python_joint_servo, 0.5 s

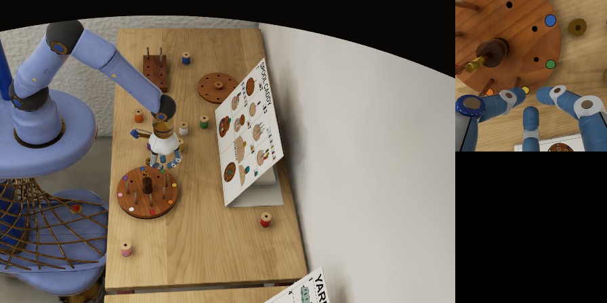R joints 31 26 16 114 -12 42 -53, 457 -132 112, 0 -1 -100, 70 71 -1, 15, tips 0 -16 146, 13 8 147, -13 7 147. Torso joints 533. Base. Camera 482 -1202 1512, 10 62 -78, 100 -7 7
arm.servo_j([0.542, 0.453, 0.278, 1.983, -0.203, 0.726, -0.931])
arm.gripper.move(0.015)
arm.move_thumb(0.000, -0.016, 0.146)
arm.move_index(0.013, 0.008, 0.147)
arm.move_middle(-0.013, 0.007, 0.147)
torso.move(0.533)
base.move(0.000, 0.000, 0.000)

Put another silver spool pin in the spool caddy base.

arm.servo_j([0.342, 0.344, 0.348, 2.151, -0.197, 0.674, -0.737])
arm.gripper.move(0.020)
arm.move_thumb(0.000, -0.018, 0.146)
arm.move_index(0.015, 0.009, 0.147)
arm.move_middle(-0.015, 0.009, 0.147)
